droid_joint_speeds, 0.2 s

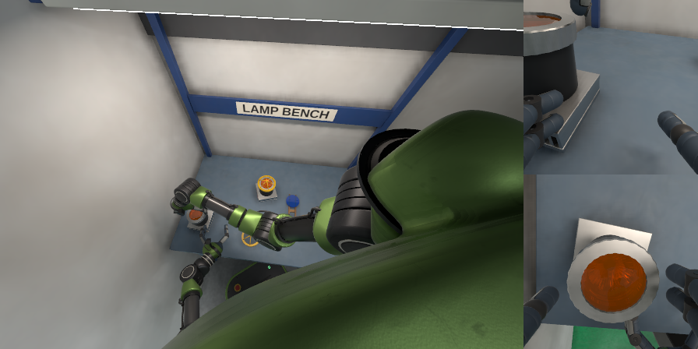R joints -35 17 80 20 -67 144, 508 111 135, -1 -7 -100, -38 -92 7, 97, tips 0 -57 145, 12 57 147, -12 58 147. L joints -6 -22 80 92 -56 -17, 413 55 54, 87 -38 -33, -41 -91 -4, 86, tips 0 52 146, 12 -51 146, -12 -51 146. Torso joints 782. Base. Camera 92 -32 953, 46 -26 -85, -49 -87 0

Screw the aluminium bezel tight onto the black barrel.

[0.05, -0.98, 1.20, 0.21, 0.74, -0.40, 0.13, 0.000, -0.008, 0.000, 0.000, 0.001, 0.001, 0.000, -0.004, 0.001, -0.01, -0.01, 0.01, 0.00, 0.01, 0.00, 0.44, 0.000, 0.000, 0.000, 0.000, 0.000, 0.000, 0.000, 0.000, 0.000, 0.000, 0.000, 0.000, 0.00]
